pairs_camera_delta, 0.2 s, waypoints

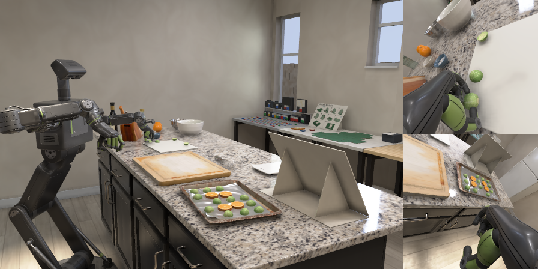R -400 79 1545, 0 99 17, 97 4 -23, 30, tips 16 16 107, 16 78 108, 6 44 74, -10 40 66, -21 39 60. L -379 59 2541, 0 98 17, -39 16 -91, 18, tips 17 -23 107, 17 -68 108, 7 -44 67, -10 -41 60, -21 -40 54. Base. Camera 534, 0 -98 -18

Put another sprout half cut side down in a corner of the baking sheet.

R: position x=+0 y=+0 z=+0 rotation rx=-0.1 ry=+0.1 rz=+0.0 grip=-1 thumb thumb_x=+0 thumb_y=+0 thumb_z=+0 index index_x=-1 index_y=+0 index_z=+0 middle middle_x=+0 middle_y=+0 middle_z=+0 ring ring_x=+0 ring_y=+0 ring_z=-1 little little_x=+0 little_y=+0 little_z=+0 | L: position x=+0 y=-31 z=-6 rotation rx=+0.4 ry=+0.5 rz=-0.4 grip=-3 thumb thumb_x=+0 thumb_y=-2 thumb_z=-1 index index_x=+1 index_y=+4 index_z=-1 middle middle_x=+0 middle_y=+0 middle_z=+0 ring ring_x=+0 ring_y=+0 ring_z=+0 little little_x=+1 little_y=+1 little_z=+1 | base forward=+0 left=+0 turn_left=+0.0
